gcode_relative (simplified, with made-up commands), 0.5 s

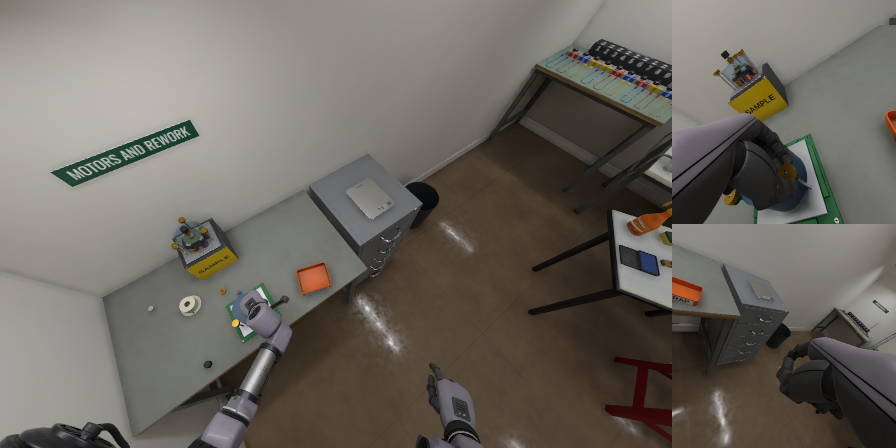R 231 -250 246, 0 0 -100, 100 0 0, 0, tips 32 78 94, 26 110 121, 5 41 64, -11 37 59, -27 36 54. L 310 336 104, 0 -1 -100, -40 -92 1, 17, tips 14 -30 124, 22 -62 125, 5 -62 125, -12 -43 55, -28 -40 51. Base. Camera 223 21 1018, 47 15 -87, 31 -95 0

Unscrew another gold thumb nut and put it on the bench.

T2 G91 G1 X-0.7 Y1.5 Z0.0 A0.1 B-0.4 C56.5 S2.1
T2 M100 (thumb) 1.1 -0.5 0.5
T2 M100 (little) -0.2 -0.9 0.1
